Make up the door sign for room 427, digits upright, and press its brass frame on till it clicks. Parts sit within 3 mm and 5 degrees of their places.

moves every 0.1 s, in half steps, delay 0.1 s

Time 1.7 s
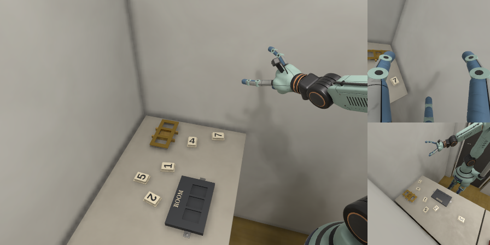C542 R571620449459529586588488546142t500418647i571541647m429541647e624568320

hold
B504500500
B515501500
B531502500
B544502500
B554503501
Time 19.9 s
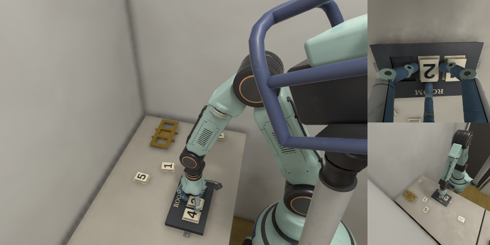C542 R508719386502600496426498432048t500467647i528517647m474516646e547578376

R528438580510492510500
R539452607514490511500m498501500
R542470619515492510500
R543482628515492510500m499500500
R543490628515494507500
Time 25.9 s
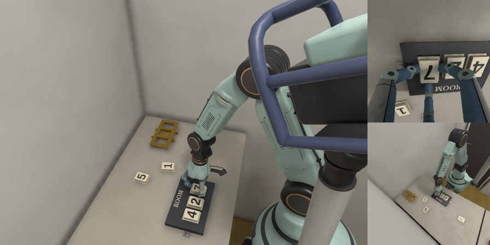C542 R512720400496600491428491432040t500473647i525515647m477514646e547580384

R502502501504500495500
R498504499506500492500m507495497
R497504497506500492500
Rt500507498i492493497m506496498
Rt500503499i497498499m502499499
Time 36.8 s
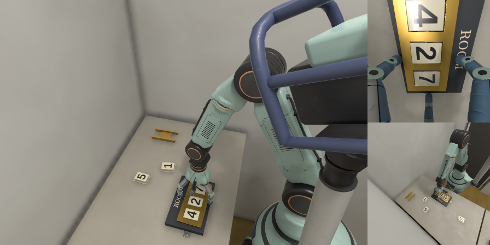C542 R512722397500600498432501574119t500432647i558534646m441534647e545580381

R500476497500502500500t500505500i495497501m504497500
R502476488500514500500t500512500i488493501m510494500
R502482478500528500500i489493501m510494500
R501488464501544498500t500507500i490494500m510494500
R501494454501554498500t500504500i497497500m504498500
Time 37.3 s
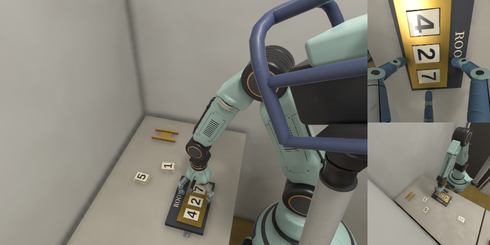C542 R512717394500600498440501580099t500442647i549529647m449529647e549578378

R501502457503552500500t500504500i497498500m504498500
R502506466502544501500t500499500i499499500m501499500
R502510478500526500500t500499500i493496499m507496500
R500512490498512499500t500501500i499499500m502499500
R500516497t500501500i499500500
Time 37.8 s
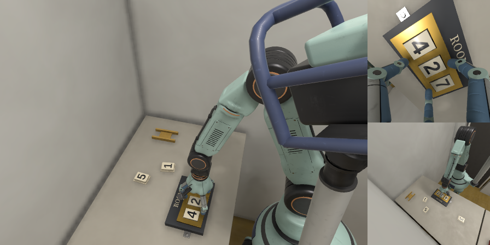C542 R513718385500600500477500597086t500445647i542524646m457525647e548577374

R498518499t500507499i494497499m506496499
R500522500t500503500i501501500m499501500
R500528500t500502500
R501534498i502502501
R500538500
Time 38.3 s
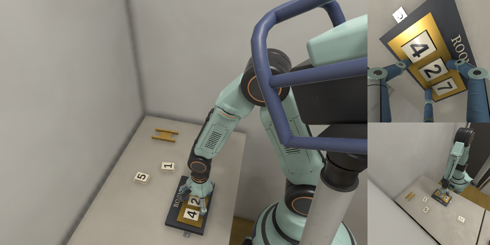C542 R513720385500600500479500598083t500450646i542524645m456525645e546578374

R500538500i503501502m500501502
Ri503501503
R497502500500500500500t500501501m501500503
Rt500501502m502500504
Rt500501501m501500502
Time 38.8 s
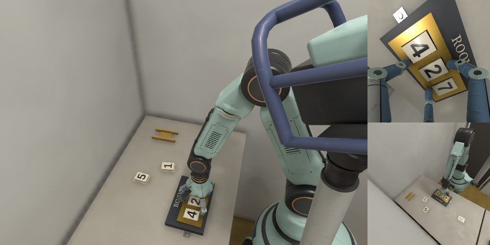C542 R512720384500600500479500598084t500450647i544525647m456525647e547578374

R500506500i500500501m501500501
Rt500500499i499500500m501500500
R500504500m501500500
R500502500i499500500
R500500500t500499500
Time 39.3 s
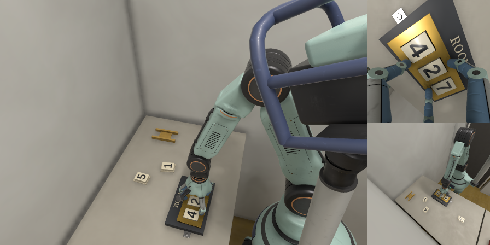C542 R512720385500600501479499598084t500451646i544525647m457525647e547578374

R500498500m501500500
R500494500t500498500i500501499m500501499
R500476500t500487500i511507499m488507499
R500450500502500504500t500475500i522512500m478513500
R503428500504500511500t500472500i525514500m474514500
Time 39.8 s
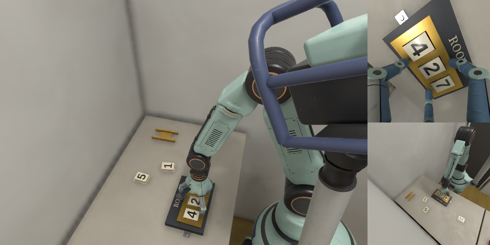C542 R512714385499600501479499598109t500437647i554531647m446531647e552575372

R504418498506500518500
R503420500506500521500
R503430500508500519500
R502454501504500514500
R500482500
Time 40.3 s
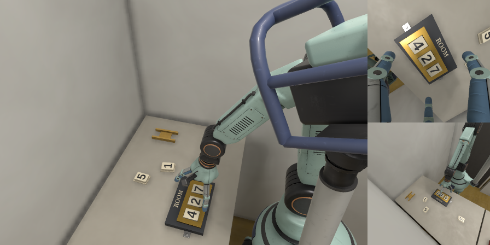C542 R512696385483598506479490597142t500418647i571541647m429541647e574568365

hold
hold
R500500500
hold
hold
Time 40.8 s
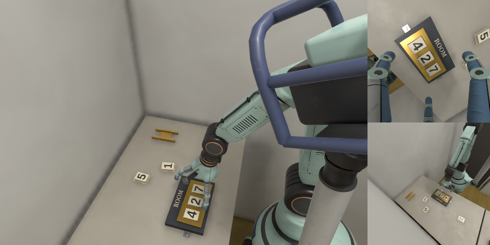C542 R512695385482598506480490597142t500418647i571541647m429541647e578567363

hold
hold
hold
hold
hold
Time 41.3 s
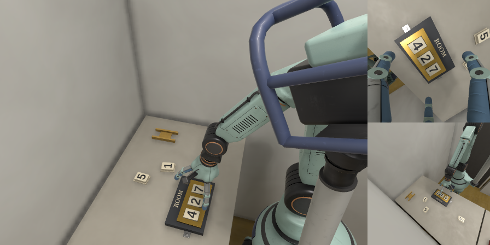C542 R512695385482598506480490597142t500418647i571541647m429541647e578567363

hold
hold
hold
hold
hold
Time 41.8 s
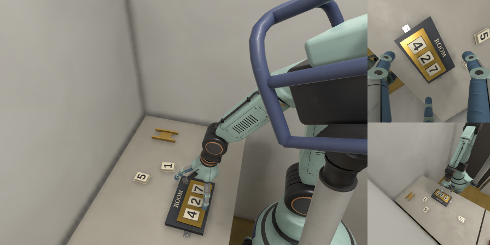C542 R512695385482598506480490597142t500418647i571541647m429541647e578567363

done
